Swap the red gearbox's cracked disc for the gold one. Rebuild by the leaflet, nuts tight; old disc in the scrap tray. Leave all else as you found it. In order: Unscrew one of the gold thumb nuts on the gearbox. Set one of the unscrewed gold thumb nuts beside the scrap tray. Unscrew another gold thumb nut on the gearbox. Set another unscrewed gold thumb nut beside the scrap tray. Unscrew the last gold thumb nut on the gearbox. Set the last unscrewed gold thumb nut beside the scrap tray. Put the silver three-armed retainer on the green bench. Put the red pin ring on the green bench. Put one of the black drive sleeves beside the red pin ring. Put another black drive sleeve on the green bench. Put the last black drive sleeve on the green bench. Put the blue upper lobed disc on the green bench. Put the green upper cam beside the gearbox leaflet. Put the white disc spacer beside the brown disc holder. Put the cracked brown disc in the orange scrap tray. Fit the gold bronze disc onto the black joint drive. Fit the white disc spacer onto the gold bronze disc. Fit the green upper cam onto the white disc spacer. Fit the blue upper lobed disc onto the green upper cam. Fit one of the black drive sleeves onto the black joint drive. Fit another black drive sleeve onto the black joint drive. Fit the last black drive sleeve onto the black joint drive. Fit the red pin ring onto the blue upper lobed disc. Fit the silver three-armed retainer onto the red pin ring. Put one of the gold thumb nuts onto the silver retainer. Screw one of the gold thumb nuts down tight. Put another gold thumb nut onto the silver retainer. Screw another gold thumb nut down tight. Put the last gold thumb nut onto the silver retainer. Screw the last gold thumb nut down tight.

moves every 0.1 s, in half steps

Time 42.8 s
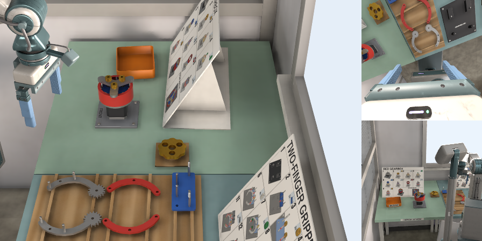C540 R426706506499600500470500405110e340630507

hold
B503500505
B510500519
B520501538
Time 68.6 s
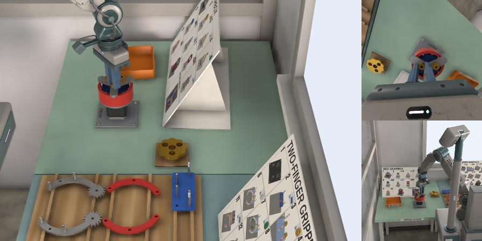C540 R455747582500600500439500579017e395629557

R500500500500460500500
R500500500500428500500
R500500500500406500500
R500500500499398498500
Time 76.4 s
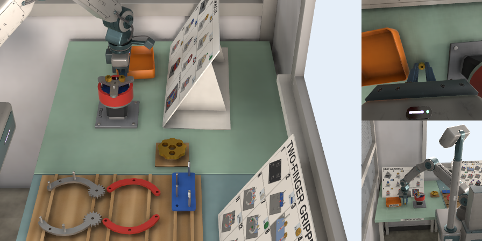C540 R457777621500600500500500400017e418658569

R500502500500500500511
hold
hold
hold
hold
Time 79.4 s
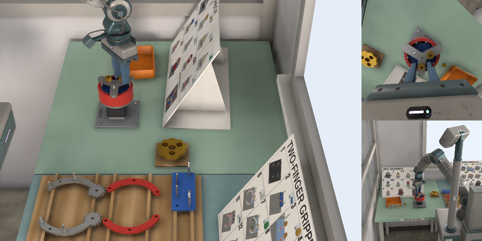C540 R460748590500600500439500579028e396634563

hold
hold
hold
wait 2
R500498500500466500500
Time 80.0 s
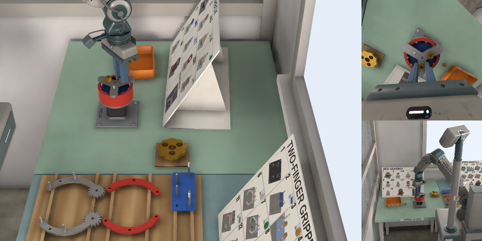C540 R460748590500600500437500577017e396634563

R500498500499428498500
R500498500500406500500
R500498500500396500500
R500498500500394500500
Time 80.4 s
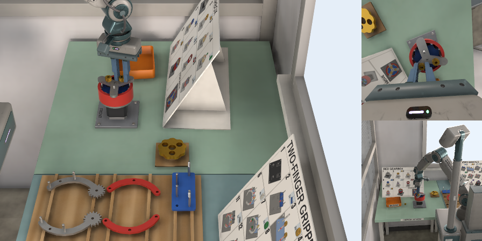C540 R460748590500600500402500517017e400633558

R500498500500394500500
R500498500500392500500
R498498501499392498500
R498498501499394498500
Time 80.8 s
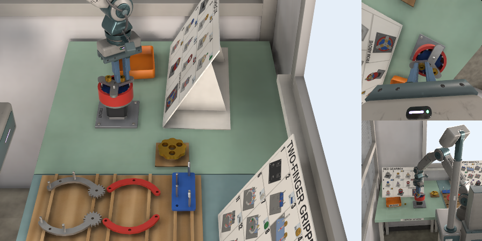C540 R460748590500600500419500442017e405631553

R498498501500394500500
R498498501500392500500
R500498500500392500500
R500498500500392500500
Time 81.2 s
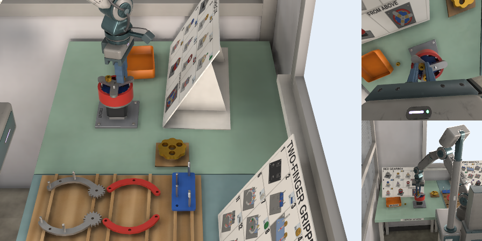C540 R460748590500600500485500401017e409631547

R500498500500392500500e528502468
R498498501500394500500
R498498501498394501500
R498498501498392501500
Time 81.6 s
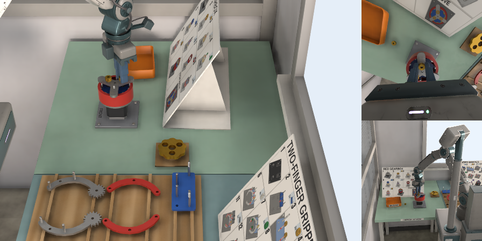C540 R460748591500600500561500420017e415632541

R500498500500392500500
R500498500500394500500
R500498500500394500500
R500498500500392500500
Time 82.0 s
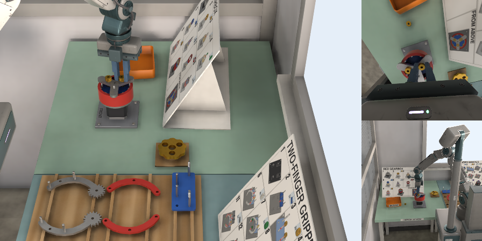C540 R460748591500600500599500488017e420633535

R500498500499392498500
R500498500500394500500
R500498500500394500500
R500498500500392500500
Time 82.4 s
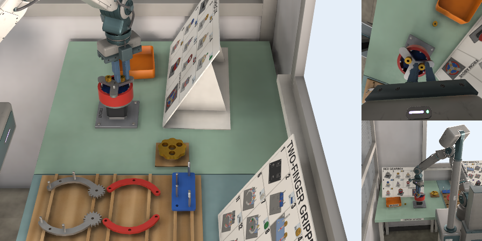C540 R460748591500600500578500563017e425636530

R500498500500392500500
R500498500500394500500
R500498500500394500500
R500498500500392500500e530526468
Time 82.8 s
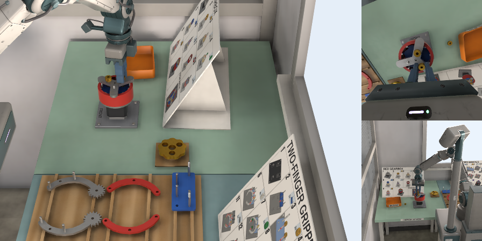C540 R460748591500600500510500600017e431640524

R500498500500392500500
R500498500500392500500
R500498500500394500500
R500498500500402500500
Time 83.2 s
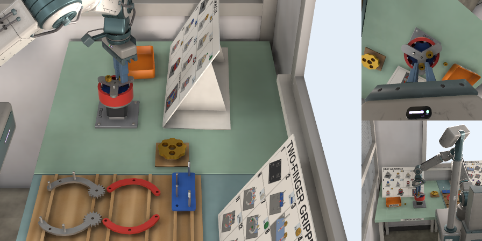C540 R460748591500600500436500577017e437645518

R500498500500416500500
R500498500500450500500
R500498500500482500500
hold
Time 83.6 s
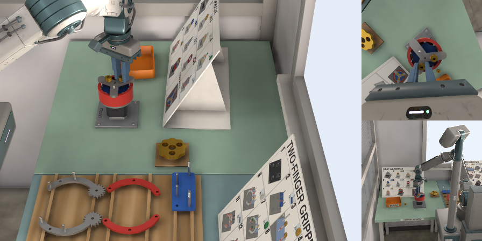C540 R460748591500600500415500553017e439648515

hold
R500498500500500500511
hold
hold
hold
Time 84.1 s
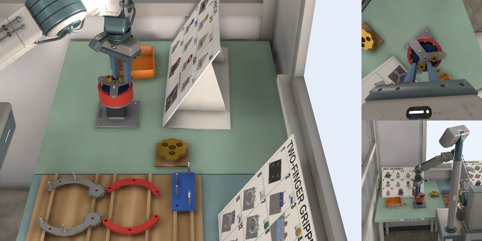C540 R460747591500600500415500553028e439648515

R498500501500506500500
R498500501500536500500
R500500500500570500500
R500500500500592500500
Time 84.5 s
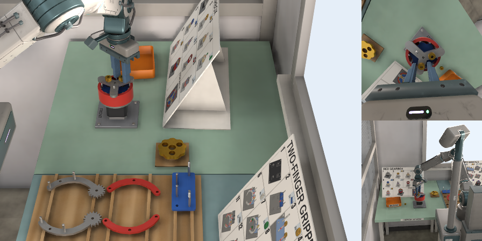C540 R460748591500600500432500574028e437646517

R500500500500602500500
R500500500500606500500
R500498500500608500500
R500498500502608499500
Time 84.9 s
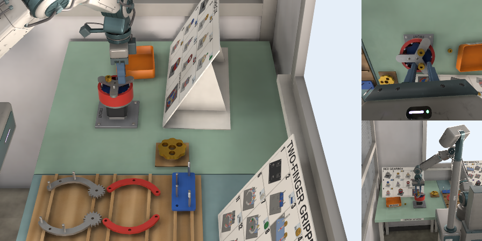C540 R460748591500600500503500600028e432641523

R499500498502606499500
R499500498500606500500
R500498500500608500500e480486522
R500498500500608500500
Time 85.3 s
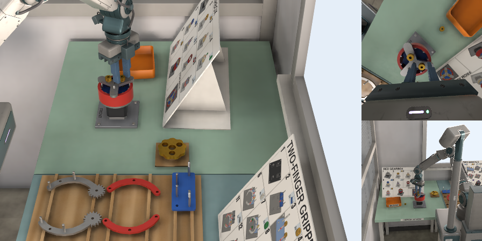C540 R460748591500600500574500567028e427637528

R501500497501608502500
R500500500500606500500
R501500502500606500500
R500498500502608499500
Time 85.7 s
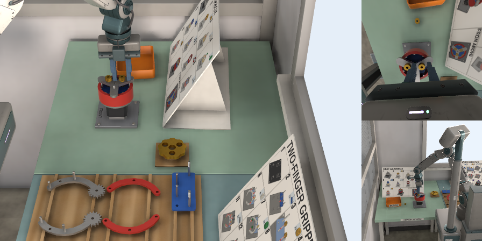C540 R460748591500600500600500494028e422634534

R499500498502608499500
R500500500500606500500
R500500500501606502500
R500500500501606502500
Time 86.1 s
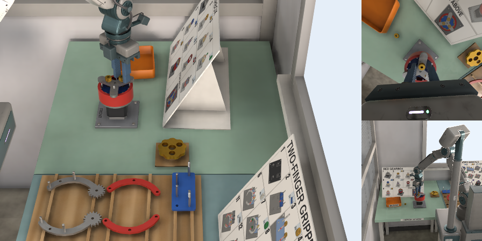C540 R460748591500600500565500424028e416632539

R499498498500608500500
R500498500500608500500
R500500500500606500500
R500500500500606500500
